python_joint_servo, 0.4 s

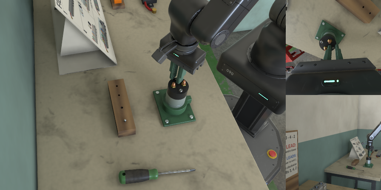R joints 11 28 114 0 38 163, 381 -129 120, 0 0 -100, 11 -99 0, 12. Torso joints 475. Camera 803 160 731, -41 -41 -82, -74 67 4
arm.servo_j([0.192, 0.491, 1.990, -0.001, 0.665, 2.839])
arm.gripper.move(0.012)
torso.move(0.475)

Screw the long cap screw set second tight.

arm.servo_j([0.193, 0.479, 1.989, 0.002, 0.673, 1.904])
